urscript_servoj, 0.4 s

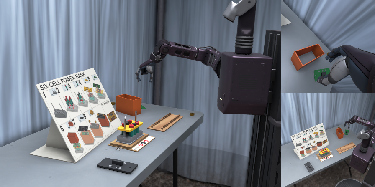R joints 118 92 -107 111 71 -72 37, 432 -436 176, -1 0 -100, 96 -30 -1, 50, tips 12 7 105, 20 70 105, 6 70 105, -8 34 55, -18 32 50. Torso joints 574. Base. Camera 386 1247 505, 4 -97 -23, -100 -5 3
servoj([2.0600, 1.6133, -1.8594, 1.9298, 1.2476, -1.2528, 0.6477])
rq_move(96)
set_thumb([0.012, 0.007, 0.105])
set_index([0.020, 0.070, 0.105])
set_middle([0.006, 0.070, 0.105])
set_ring([-0.008, 0.034, 0.055])
set_little([-0.018, 0.032, 0.050])
set_torso([0.574])
set_base([0.000, 0.000, 0.0000])

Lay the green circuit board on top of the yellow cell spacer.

servoj([2.0119, 1.5901, -1.8803, 1.6195, 1.5553, -1.0658, 0.0201])
rq_move(150)
set_thumb([0.013, 0.014, 0.105])
set_index([0.020, 0.061, 0.105])
set_middle([0.006, 0.061, 0.105])
set_base([0.000, 0.000, 0.0001])
